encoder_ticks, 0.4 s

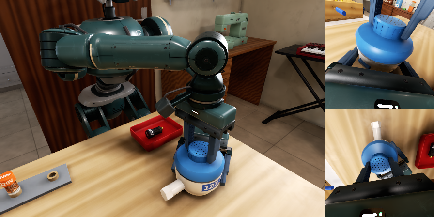R joints 106 16 -106 49 -70 91 -57, 608 -152 106, 0 1 -100, -100 2 0, 51. L joints 60 8 -65 69 -99 26 -27, 606 -147 25, 42 -85 -31, -90 -44 0, 106. Torso joints 244. Base. Camera 793 -423 401, -64 57 -51, 68 73 -3
3256,2229,842,2611,1248,3086,1399,51,2727,2143,1310,2833,917,2349,1738,106,244,0,0,2048

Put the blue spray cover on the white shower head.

3264,2225,811,2611,1272,3075,1973,41,2728,2143,1310,2832,917,2351,1738,96,244,0,0,2048
